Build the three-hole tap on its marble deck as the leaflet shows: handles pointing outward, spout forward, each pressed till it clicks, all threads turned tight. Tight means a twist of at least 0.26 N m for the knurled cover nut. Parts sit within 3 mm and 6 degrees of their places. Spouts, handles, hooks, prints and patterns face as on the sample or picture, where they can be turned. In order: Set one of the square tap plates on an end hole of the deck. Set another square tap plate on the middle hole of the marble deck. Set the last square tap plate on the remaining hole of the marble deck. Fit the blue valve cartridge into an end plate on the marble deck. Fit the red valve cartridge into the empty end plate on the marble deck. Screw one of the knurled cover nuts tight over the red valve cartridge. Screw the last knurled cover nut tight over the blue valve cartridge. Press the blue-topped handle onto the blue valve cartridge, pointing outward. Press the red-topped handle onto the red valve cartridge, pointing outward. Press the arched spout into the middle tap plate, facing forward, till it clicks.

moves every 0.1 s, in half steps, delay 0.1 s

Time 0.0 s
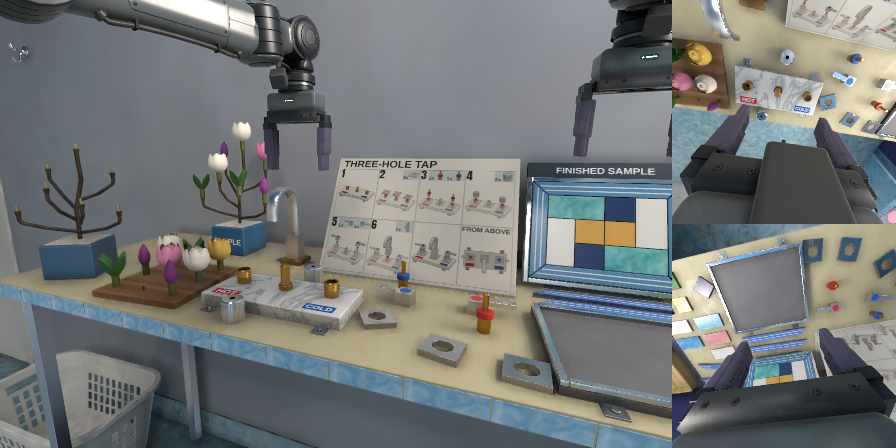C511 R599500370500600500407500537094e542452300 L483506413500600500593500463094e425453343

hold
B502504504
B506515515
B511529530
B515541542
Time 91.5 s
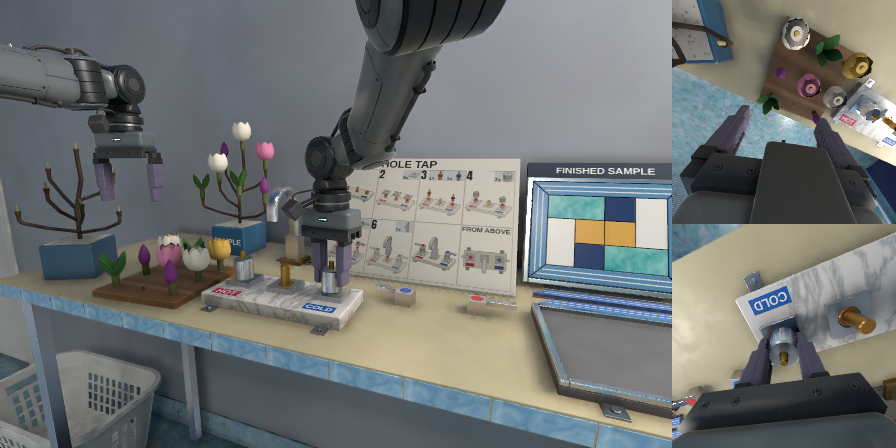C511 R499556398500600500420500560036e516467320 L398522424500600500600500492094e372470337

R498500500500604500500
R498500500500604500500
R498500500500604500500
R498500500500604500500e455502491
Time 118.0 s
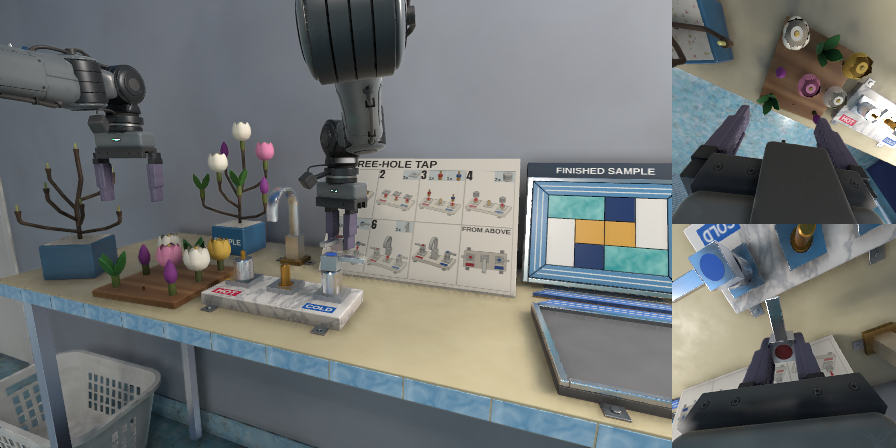C511 R500546425500600500424500564030e505469340 L398522424500600500600500492094e372471337

R385474488500584500500
R387476479500584500500
R392478474500586500500
R400482472500586500500
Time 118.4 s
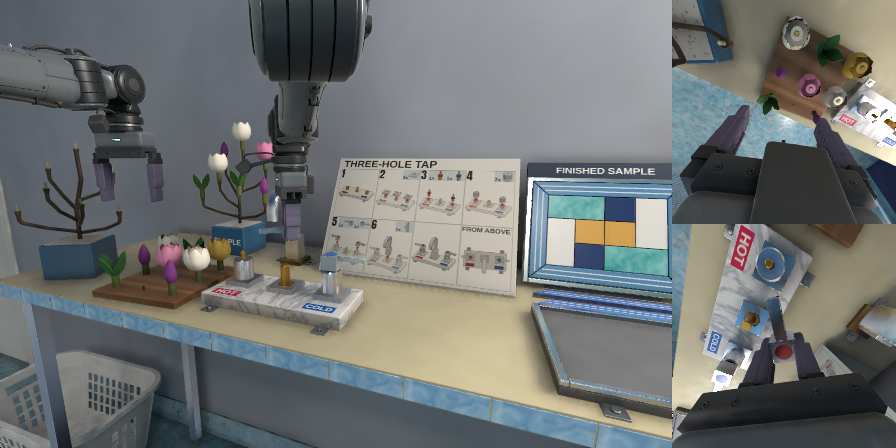C511 R475540422500600500479500598030e495470335 L398522424500600500600500492094e372471337

R415490473500574500500
R430500478500558500500
R452512486500538500500
R472520492500522500500
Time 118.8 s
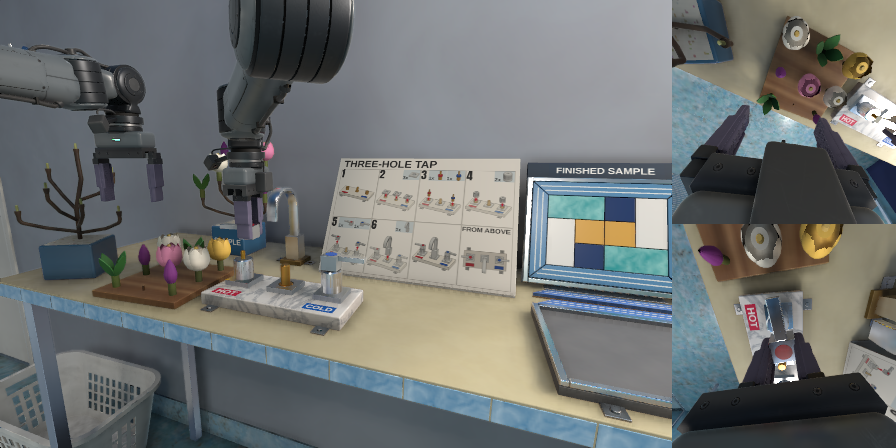C511 R457539416500600500529500596030e491470334 L398522424500600500600500492094e372471337

R489518496500510500500
R496510501500504500500
R500504502
hold
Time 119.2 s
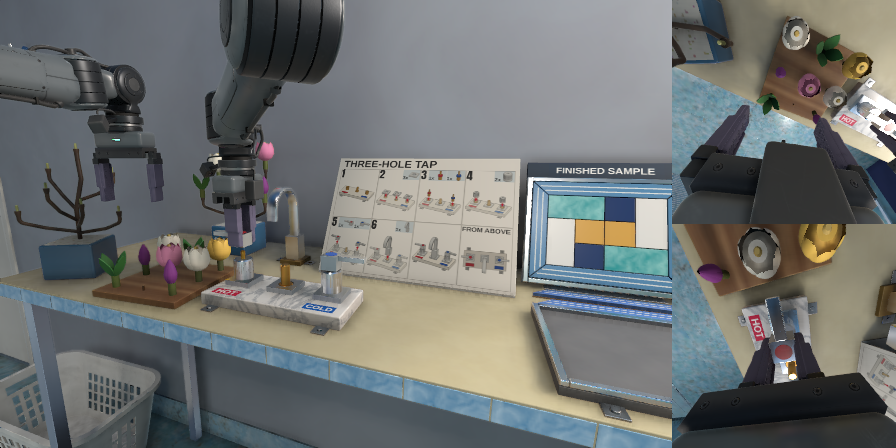C511 R455542416500600500537500593030e489470334 L398522424500600500600500492094e372471337

hold
hold
R502506500
R503516497500498500500
R503518497
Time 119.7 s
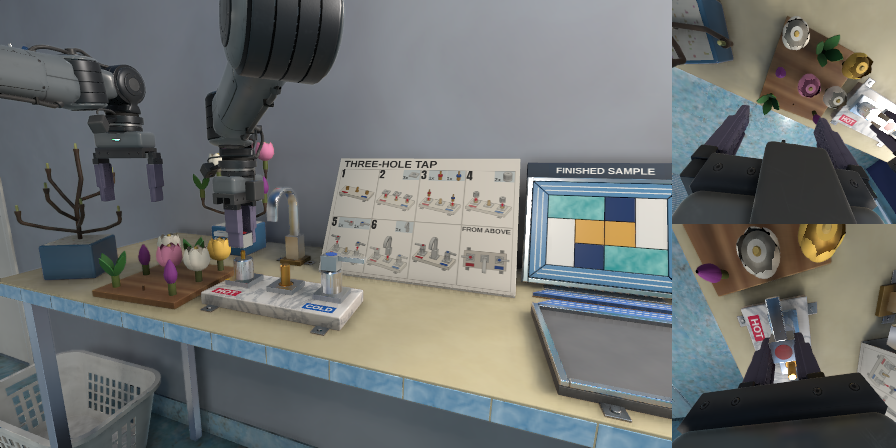C511 R455543416500600500537500593030e489470334 L398522424500600500600500492094e372471337

R502516500
R500514502
R500514500
R502516498
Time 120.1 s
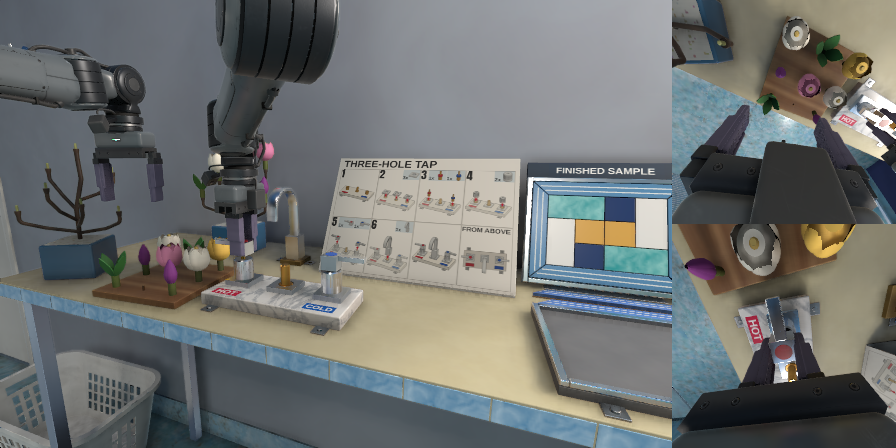C511 R455547415500600500536500593030e488470334 L398522424500600500600500492094e372471337

R505518493
R506524489
R507530486
hold
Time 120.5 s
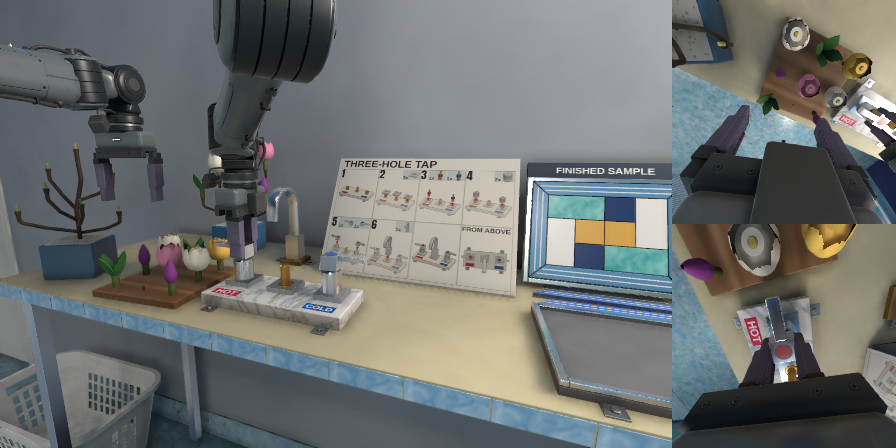C511 R455548415499600501536500593030e488470334 L398522424500600500600500492094e372470337

hold
R509534484498500498500
R508536482
R510538481
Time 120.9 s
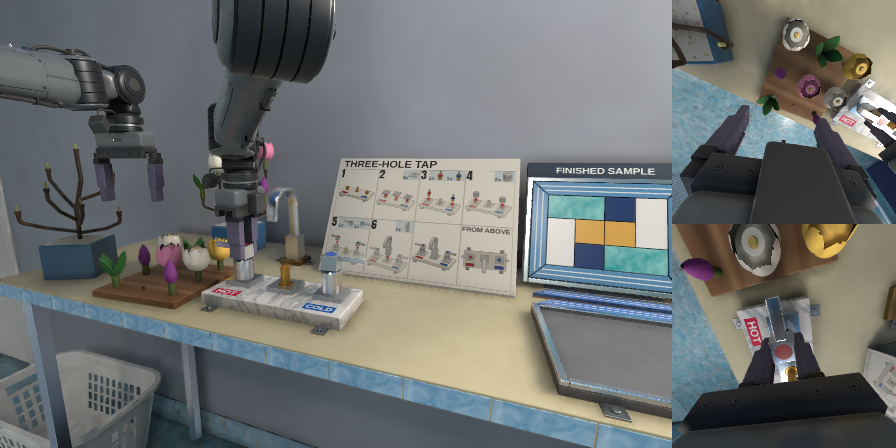C511 R455548415499600501536499593030e488470333 L398522424500600500600500492094e372470337

R510540481
hold
hold
R507524486
R505512493
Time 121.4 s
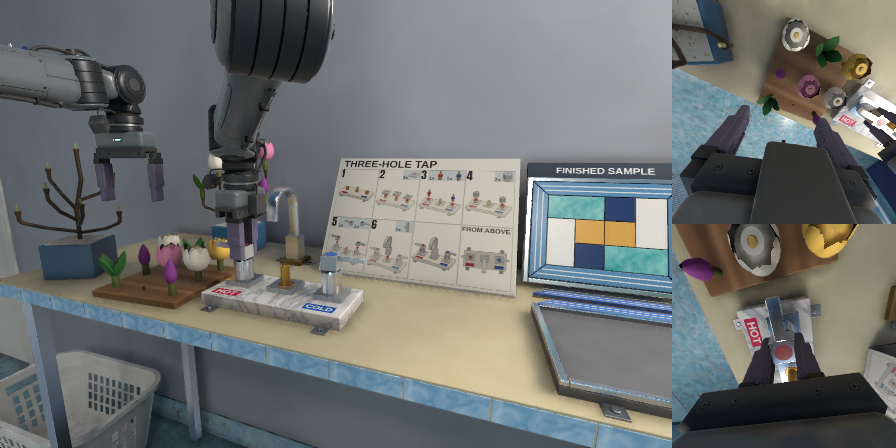C511 R455549415499600501536499593030e487470333 L398522424500600500600500492094e372470337

R502504498
R502498500
R500496500
hold
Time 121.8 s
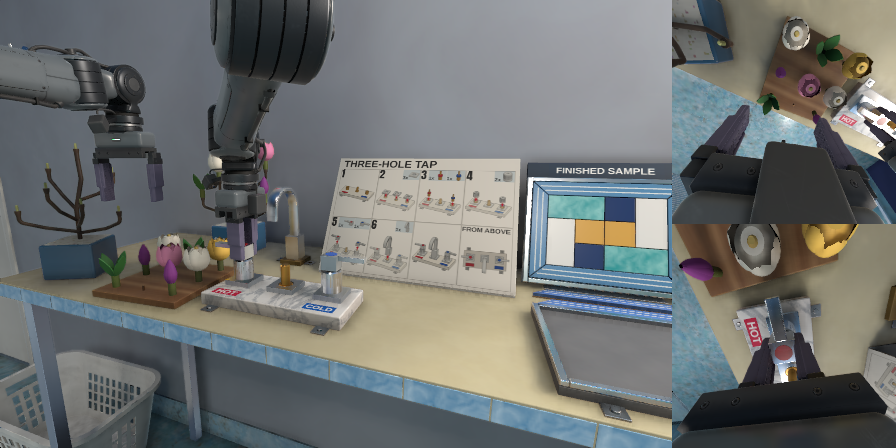C511 R455549415499600501536500593030e487470334 L398522424500600500600500492094e372471337

hold
R500500500500500500500
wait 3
R500500500500500500512
R500498500500500498500
hold
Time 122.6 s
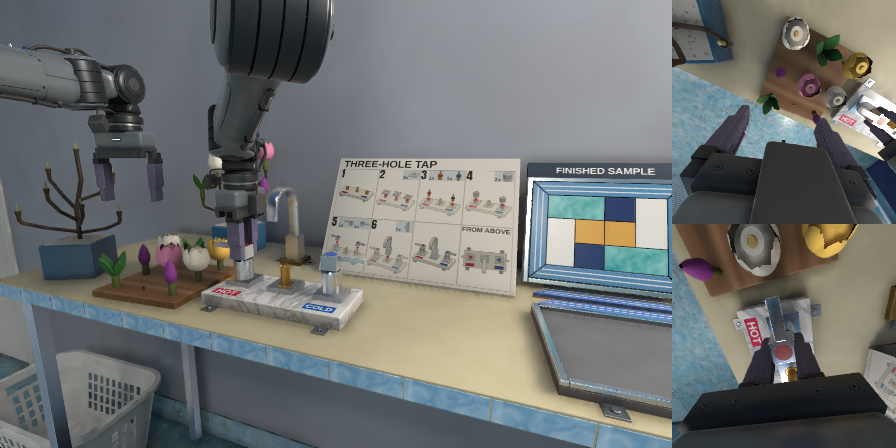C511 R455549415499600501536500593030e487470334 L398522424500600500600500492094e372471337

hold
hold
hold
hold
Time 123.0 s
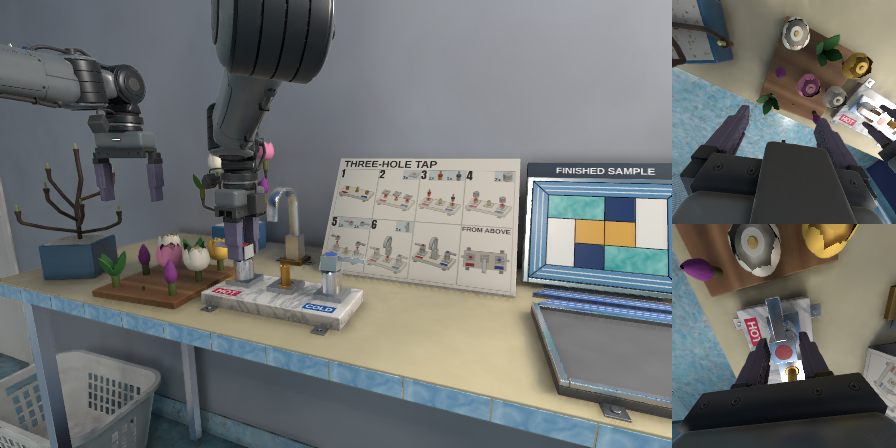C511 R455548415499600501536500593042e487470334 L398522424500600500600500492094e372471337

hold
R500484502
R500462502498496500504
R503440505498482498500
R507424513500466498500
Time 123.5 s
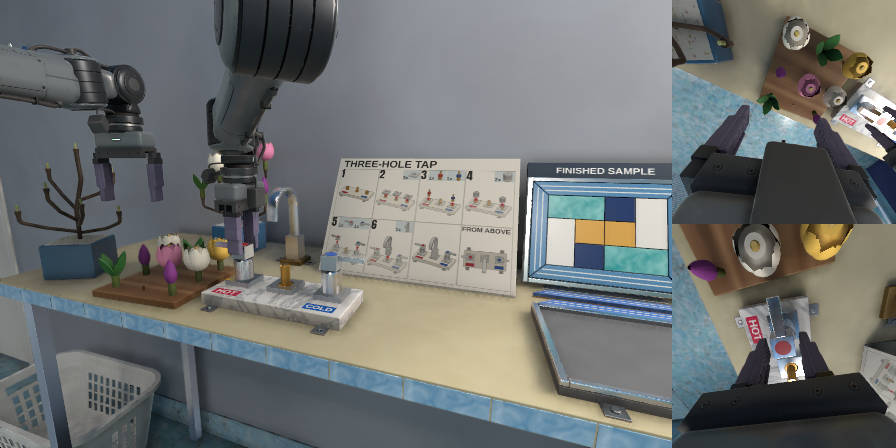C511 R455544416499600500535500594042e488470334 L398522424500600500600500492094e372471337

R513416534500454500500
R517420554500446500500
R523434571502430500500
R527448580502416500500
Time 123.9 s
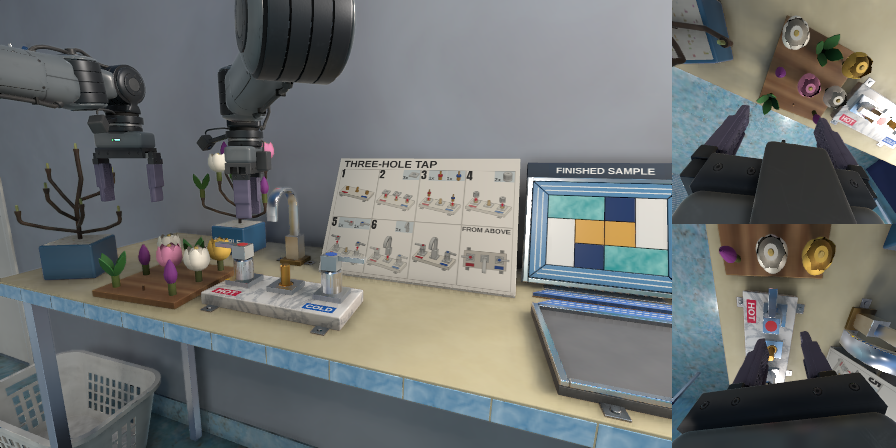C511 R458527422500600500503500600046e492470338 L398522424500600500600500492094e372471337

R533456587502418498500
R532458595502424498500
R535464597502422498500
R532468593502418498500
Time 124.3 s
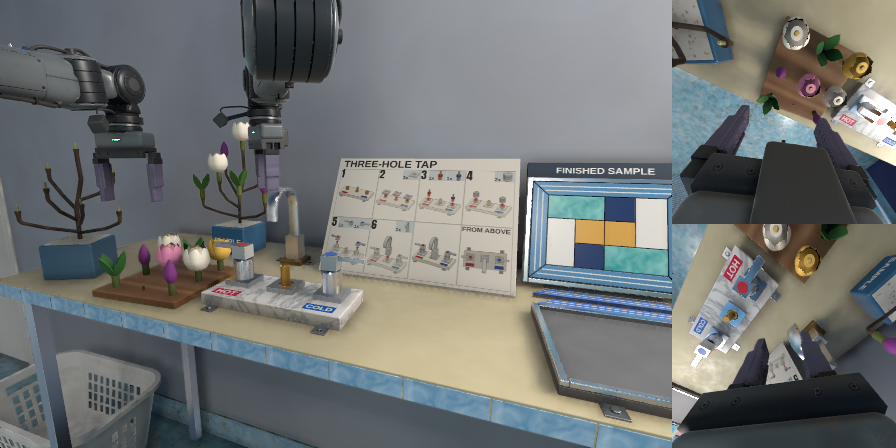C511 R465516442501600502445499583046e488466353 L398522424500600500600500492094e372471337

R530478582502430498500
R525488570502450498500
R518504547502468500500
R510516529502482500500
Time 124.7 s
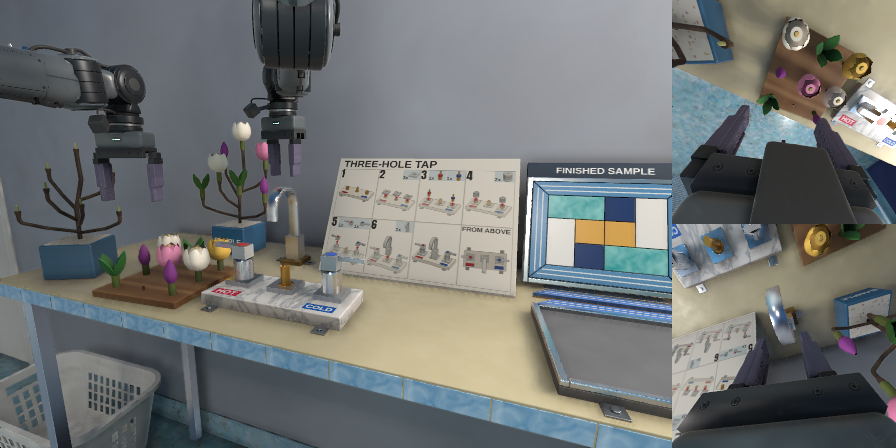C511 R471511460501600503411499545046e488459370 L398522424500600500600500492094e372471337

R504516509500492500500
R500508502
hold
hold
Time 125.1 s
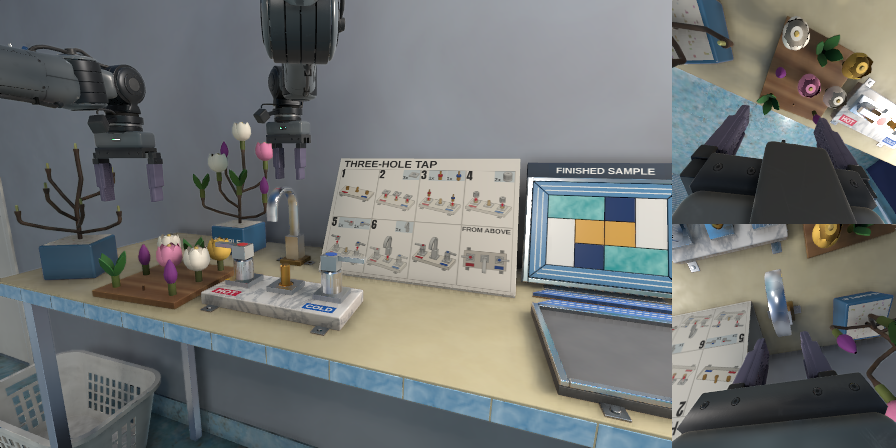C511 R472514464500600503407499537046e490457374 L398522424500600500600500492094e372471337

R500502500
hold
R500502500
R500516500
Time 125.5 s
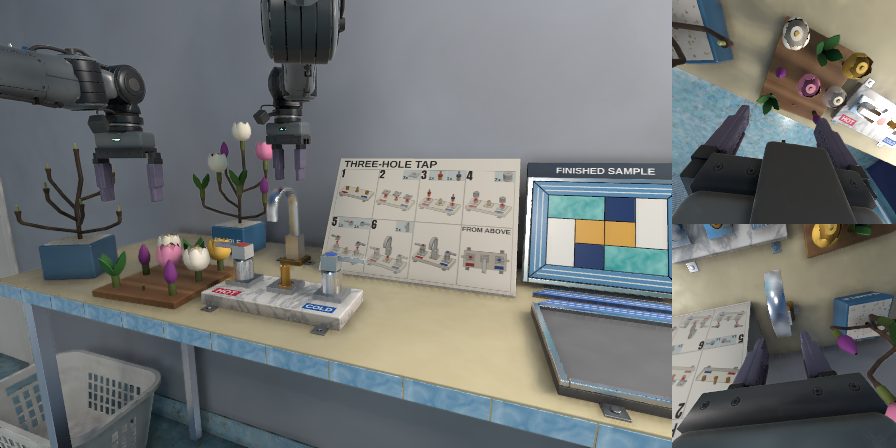C511 R472514464500600504407499537046e490457374 L398522424500600500600500492094e372471337

R500534502500500498500
R500552502
R501564504
R502568502
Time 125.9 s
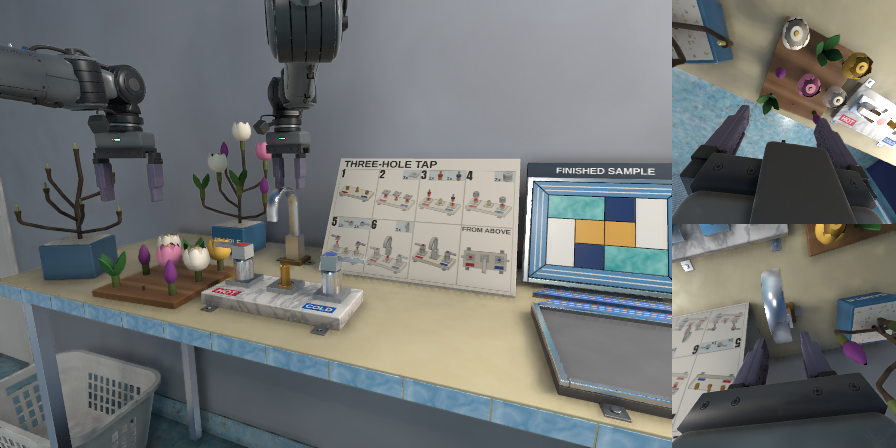C511 R472521464501600503407500537046e491456375 L398522424500600500600500492094e372471337

R500564502500498500500
R500548502
R498530502500500500500
R500516500
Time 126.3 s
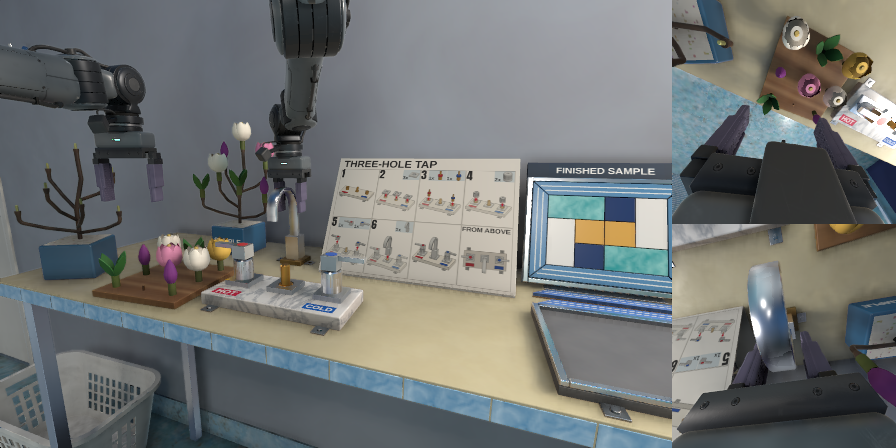C511 R473535464502600503407500536046e492453379 L398522424500600500600500492094e372471337

hold
R500500500
R500500500500500500470
hold
hold
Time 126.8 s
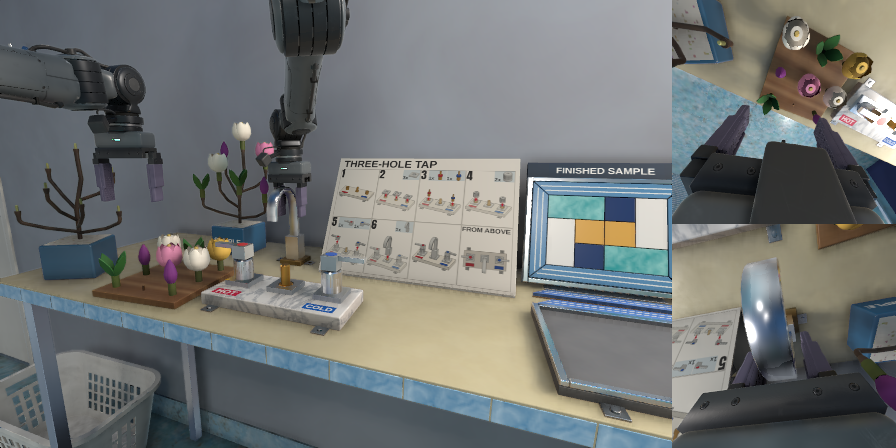C511 R473537464502600503407500536046e491453380 L398522424500600500600500492094e372471337

hold
hold
hold
hold
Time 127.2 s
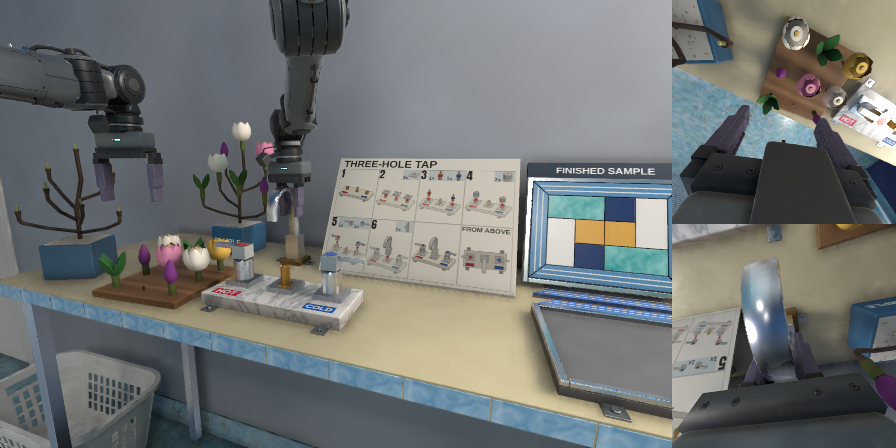C511 R473537464501600503407500536028e491453380 L398522424500600500600500492094e372471337

hold
R500484500
R500466500
R498442500
R500430492
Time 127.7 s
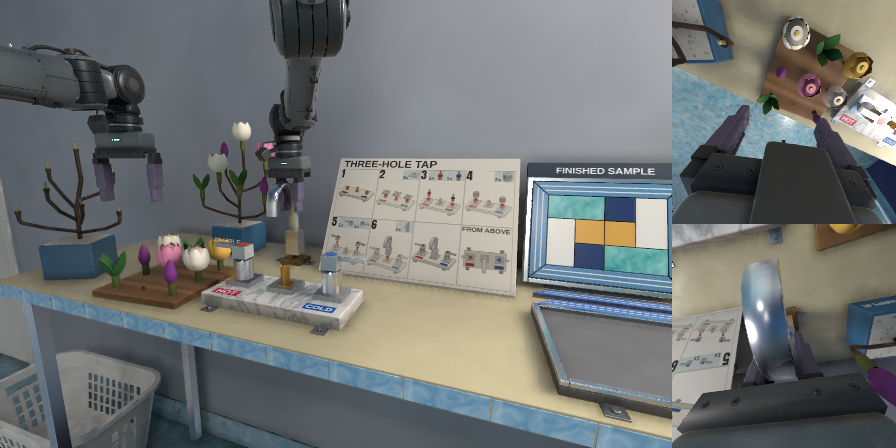C511 R473532464502600503407501536028e492454379 L398522424500600500600500492094e372471337

R503436454
R505454415
R508472392498500500500
R507478390
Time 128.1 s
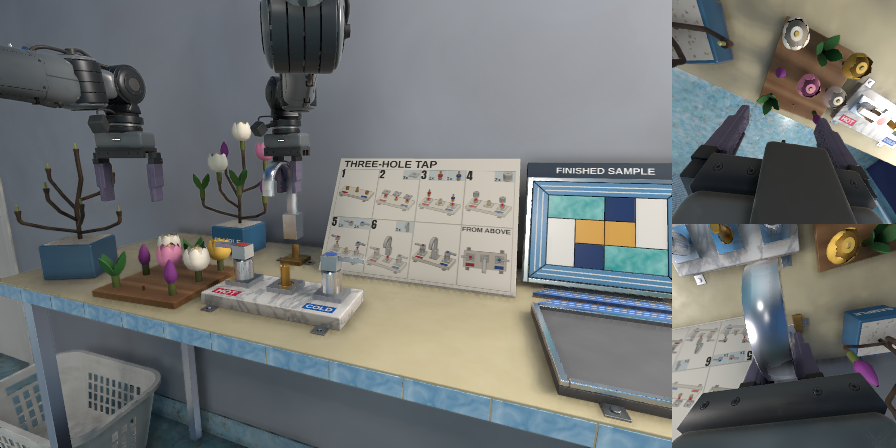C511 R473521451502600503407500536028e491462365 L398522424500600500600500492094e372471337

R507478390498500500500e482532395
R507480388
R507484388497500503500
R505488390
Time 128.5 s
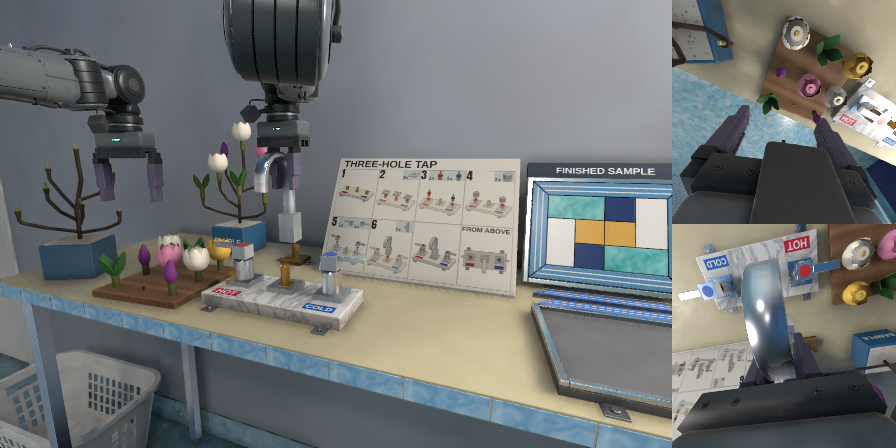C511 R475516427501600502407500536028e488469341 L398522424500600500600500492094e372471337

R504496403
R504504422
R503512448498500500500
R500518473
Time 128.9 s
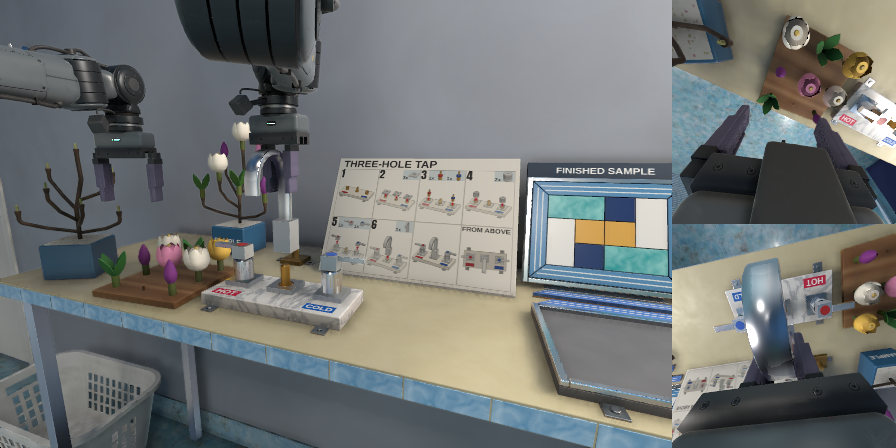C511 R476516407500600501407500536028e487470320 L398522424500600500600500492094e372471337

R500514490
R499508496
hold
hold
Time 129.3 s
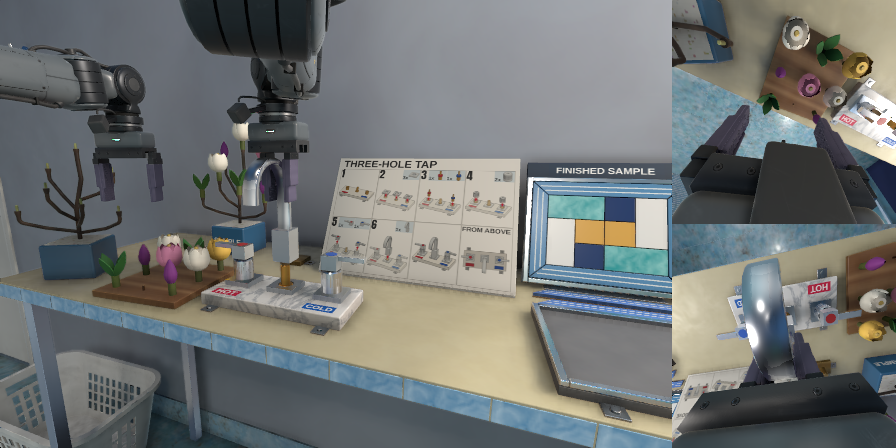C511 R476520404500600500407500536028e489470317 L398522424500600500600500492094e372471337

R500496502
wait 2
R500504500
R500512500498502500500
R500512500
